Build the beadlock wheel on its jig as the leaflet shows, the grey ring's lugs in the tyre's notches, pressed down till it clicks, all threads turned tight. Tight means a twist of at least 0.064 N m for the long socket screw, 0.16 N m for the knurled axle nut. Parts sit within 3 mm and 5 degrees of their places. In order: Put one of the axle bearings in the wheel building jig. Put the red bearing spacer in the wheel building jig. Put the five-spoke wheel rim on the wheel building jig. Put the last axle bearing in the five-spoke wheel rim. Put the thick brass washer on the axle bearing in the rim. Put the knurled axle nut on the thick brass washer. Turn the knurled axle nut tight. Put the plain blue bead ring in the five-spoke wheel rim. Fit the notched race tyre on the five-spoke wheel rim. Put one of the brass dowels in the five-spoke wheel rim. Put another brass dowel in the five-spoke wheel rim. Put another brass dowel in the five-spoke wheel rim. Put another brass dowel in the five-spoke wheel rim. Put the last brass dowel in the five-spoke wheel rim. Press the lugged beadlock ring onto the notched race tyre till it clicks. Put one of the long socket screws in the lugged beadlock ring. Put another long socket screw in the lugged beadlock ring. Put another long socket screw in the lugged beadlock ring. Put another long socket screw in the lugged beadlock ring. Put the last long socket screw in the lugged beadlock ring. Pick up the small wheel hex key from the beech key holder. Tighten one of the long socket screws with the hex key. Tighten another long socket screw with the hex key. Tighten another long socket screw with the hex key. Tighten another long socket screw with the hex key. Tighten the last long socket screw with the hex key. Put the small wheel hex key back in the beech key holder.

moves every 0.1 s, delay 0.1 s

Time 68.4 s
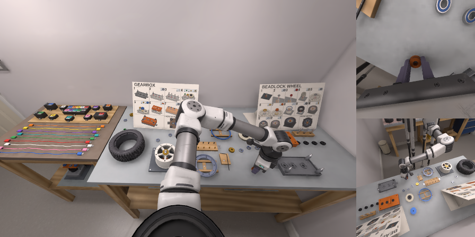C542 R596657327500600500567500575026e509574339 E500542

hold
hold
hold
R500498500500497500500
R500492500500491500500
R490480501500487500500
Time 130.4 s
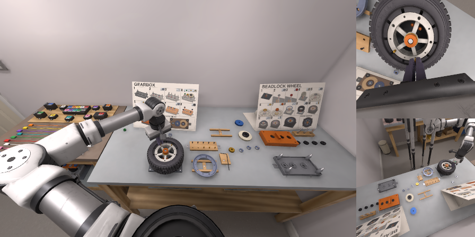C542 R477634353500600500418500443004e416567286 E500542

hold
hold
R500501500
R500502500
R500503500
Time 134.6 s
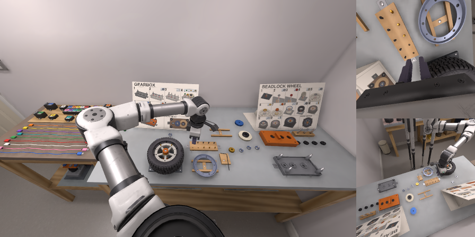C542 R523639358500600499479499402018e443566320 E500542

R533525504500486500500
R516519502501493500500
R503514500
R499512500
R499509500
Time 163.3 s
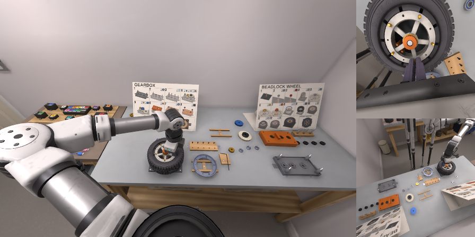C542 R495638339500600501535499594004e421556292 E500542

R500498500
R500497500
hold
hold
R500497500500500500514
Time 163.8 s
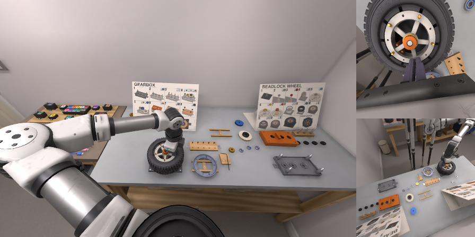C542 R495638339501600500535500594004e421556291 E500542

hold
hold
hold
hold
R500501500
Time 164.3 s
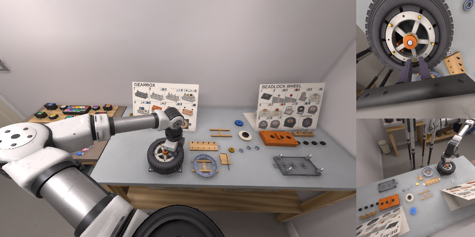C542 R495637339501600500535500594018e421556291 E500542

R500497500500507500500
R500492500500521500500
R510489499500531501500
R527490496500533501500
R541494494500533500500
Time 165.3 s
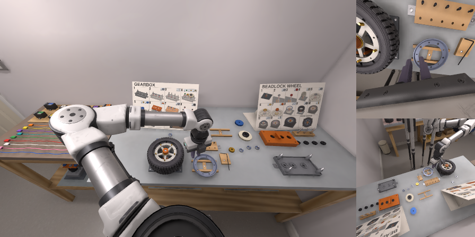C542 R522637335500600500597500526018e435559310 E500542

R532524495500526500500
R516517498500513500500
R503510500
hold
hold
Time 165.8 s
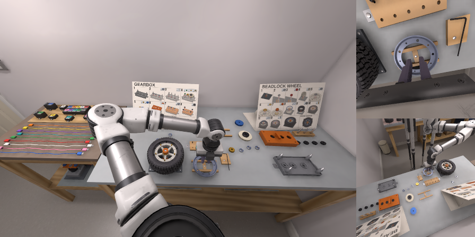C542 R533647333500600500600500495018e446565322 E500542

hold
R501506498500500500534
R501511497
R501512498
R500511500
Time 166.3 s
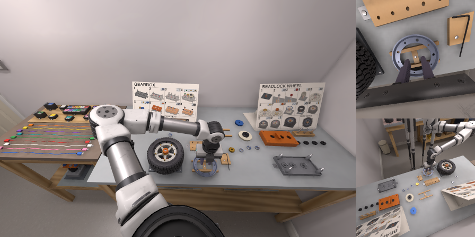C542 R533650332500600500600500495034e446567322 E500542

R500510500
R500510500
R500506500
hold
hold
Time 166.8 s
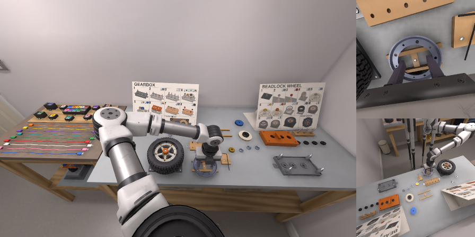C542 R533654332500600500600500496052e447570323 E500542

hold
hold
R499500500
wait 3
R500501500500499500531
hold
R500501500500500500500
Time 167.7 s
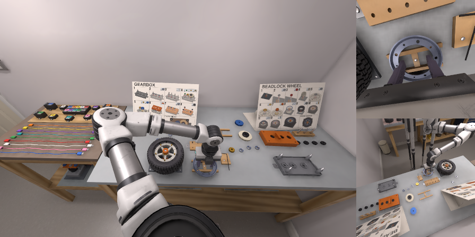C542 R533654332500600500600500496052e447569323 E500542

hold
hold
hold
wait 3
R500494500500502500500
R499486500500505500500
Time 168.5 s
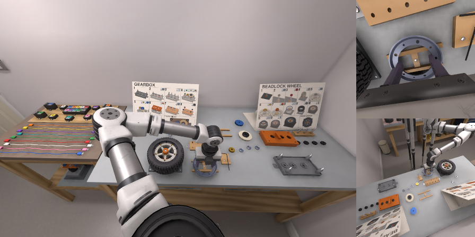C542 R533654332500600500600500496064e447570323 E500542

R492473501500506500500
R484462503500506500500
R478457504500506500500
R475461505500506500500
R468474506500506500500
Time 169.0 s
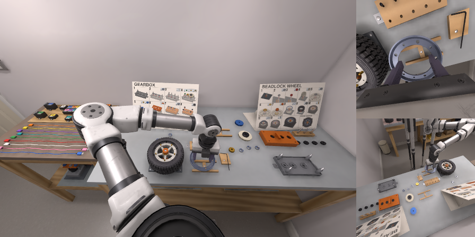C542 R527639333500600500599500486064e440560316 E500542

R460487508500506500500e471500468
R454495509500506500500
R452498510500506500500
R451500510499506501500
R451501510499506501500
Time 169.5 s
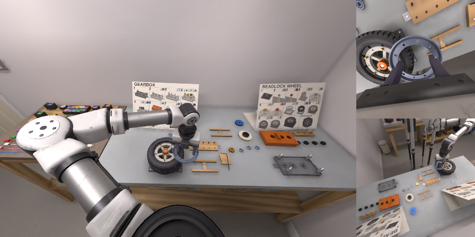C542 R506631338501600500597499475064e425559298 E500542

R452502509500506500500
R457504508500505500500
R474508505500503501500
R492511502
R500508501
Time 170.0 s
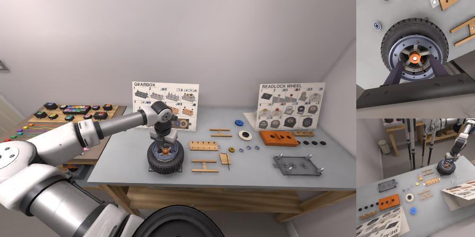C542 R484633343501600499594499466064e416562284 E500542

hold
R500500500
hold
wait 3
R500502500
R500503500
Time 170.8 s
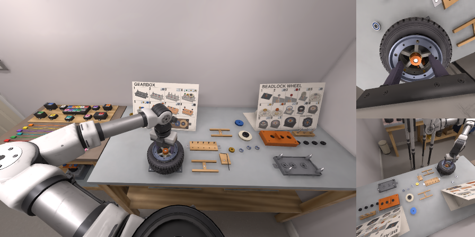C542 R483635343500600500594500466064e416563284 E500542

R500504500
R500505500
R500505500
R500505500
R500505500
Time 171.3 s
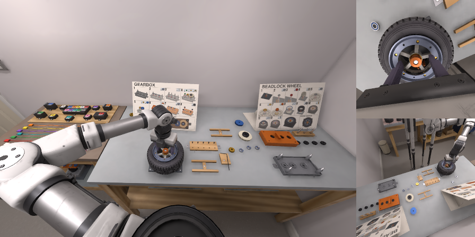C542 R483637343500600500594500466064e416564284 E500542

R500504500
R500503500
hold
hold
R500502500500500499490
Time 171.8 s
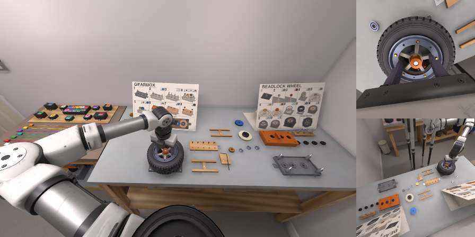C542 R483639343499600500594501466064e416564285 E500542

hold
hold
hold
hold
R500496500
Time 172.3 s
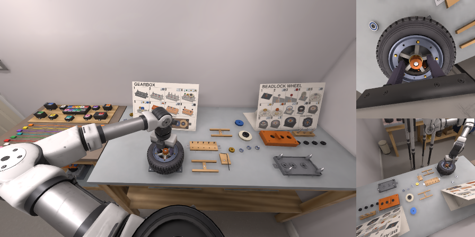C542 R483639343500600500594500466054e416564284 E500542

R500493500500496500500
R500492500500480500500
R500495500500469500500
R500498500500478500500
hold
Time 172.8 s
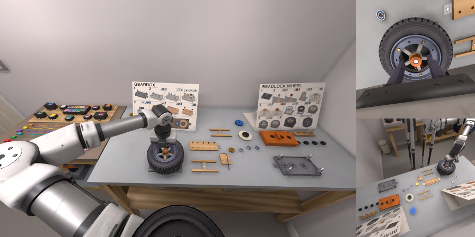C542 R483636343500600500600500495054e416562284 E500542

hold
R500500500500500500532
hold
hold
hold
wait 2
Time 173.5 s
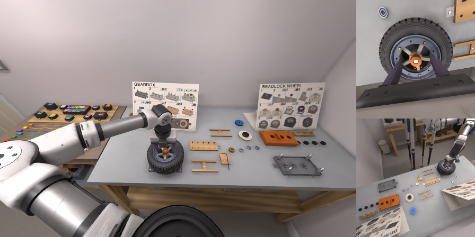C542 R483636343500600500600500497076e416562284 E500542

hold
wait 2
R500501500
R500504500
R500507500
R500509500
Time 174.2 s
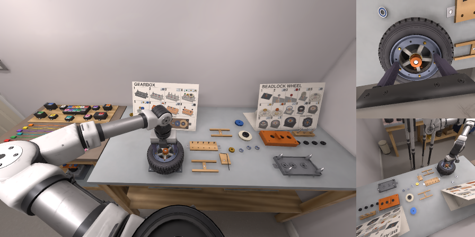C542 R483637343500600500600500497086e416562284 E500542

R500512500
R500516500
R500517499499500500500
R500517499
R500512499e499509501
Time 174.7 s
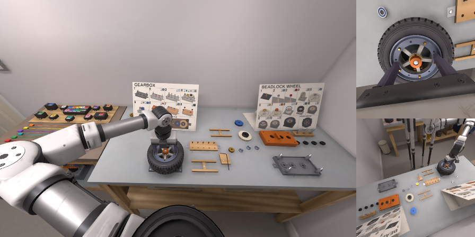C542 R483638344500600501600500497086e416563285 E500542

R500505499
R500502499
hold
hold
R500493499500501500460
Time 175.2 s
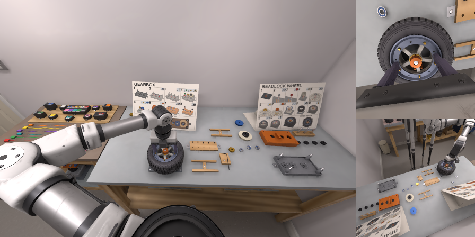C542 R483638343500600500600500497086e416563284 E500542

R503485501500501500460
R514484509500501500460
R527489518500501500500
R536496525500501500460
R539499527500501500468
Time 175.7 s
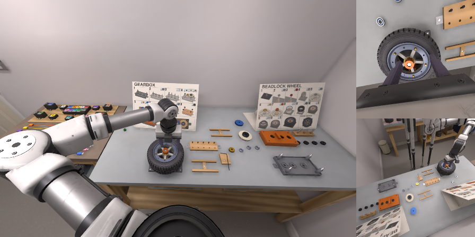C542 R491632348500600500600500495061e420561290 E500542

R540501526500501500500
R539503526500502500500
R537511524
R533520522
R529528520501501499500
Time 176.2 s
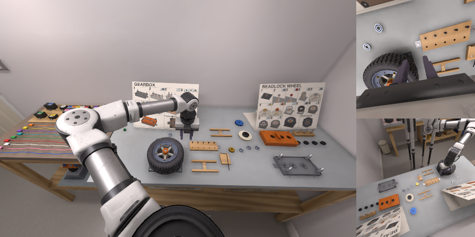C542 R512635361500600499600500493036e435562312 E500542

R526531518
R516524511501501500500
R505514503
R499506500
hold
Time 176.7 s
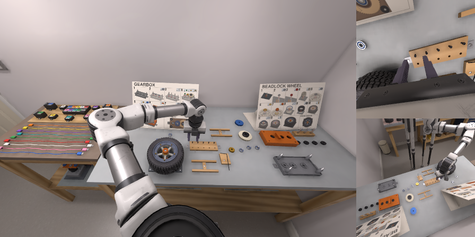C542 R521647367500600500600500492036e445569321 E500542

R500500500
hold
R500499500500500500482
hold
R500500500
hold
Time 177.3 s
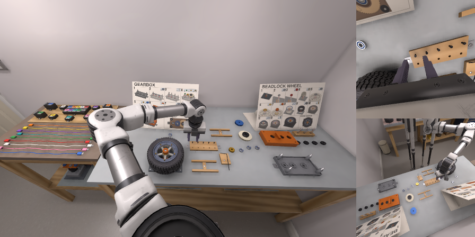C542 R521647367500600500600500492032e445570321 E500542

hold
hold
R500501500
R500506500
R501511500
R501513500
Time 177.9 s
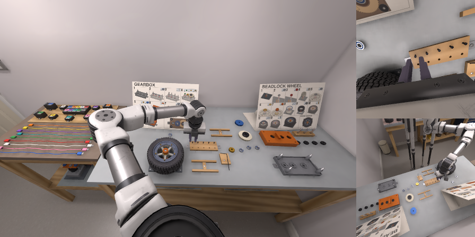C542 R521649367500600500600500492018e445570322 E500542

R500512500
R500507500
hold
hold
R500500500500500500482
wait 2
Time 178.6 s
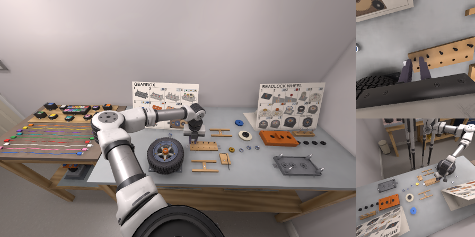C542 R521652367500600500600500492018e445572322 E500542

hold
hold
hold
R500499500500498500500
R500491500500490500500
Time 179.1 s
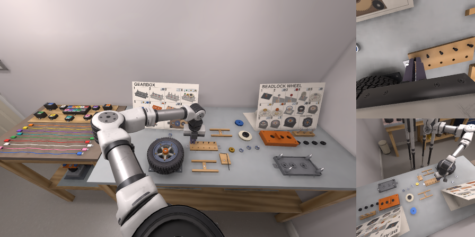C542 R521652367500600500600500492004e445572322 E500542

R498480499500480500500
R489469495500476500500
R479463490499475500500e480482481
R474461488499475500500e478480477
R472464487499475500500
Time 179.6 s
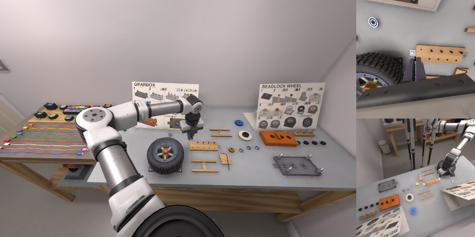C542 R515638364500600500595500530004e441566318 E500542

R468473485500475500500
R463483483500475500500
R459492481499476500500
R456498480499476500500
R455500480500475500500
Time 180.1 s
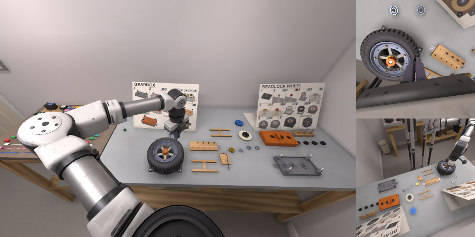C542 R496628356501600500572500569004e428557301 E500542

R455501480500475500500
R457502480499475500500
R461505482499477501500
R476510489500486501500
R492513497500495500500
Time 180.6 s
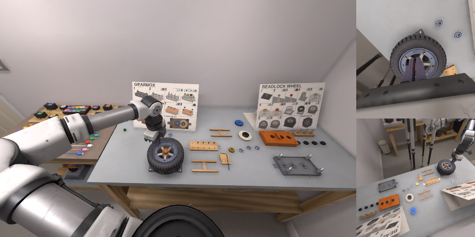C542 R473629346500600500535500594004e417554279 E500542

R500509501
hold
R500500500
hold
R500501500
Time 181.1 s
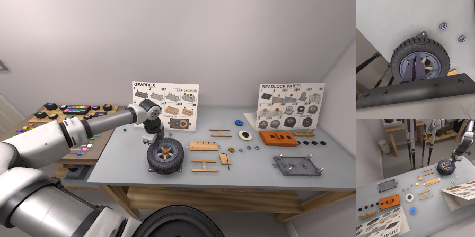C542 R473632346500600500534500594004e416555278 E500542

R501502501
R502503503
R501503503
R501503501
R500503500
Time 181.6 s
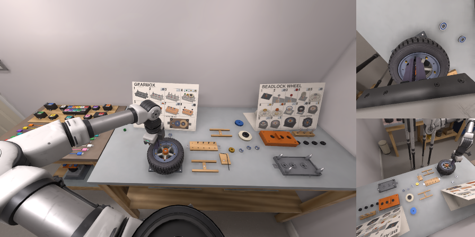C542 R473634347500600500534500594004e416556279 E500542

R500503500
R500504500
R500504500
hold
hold
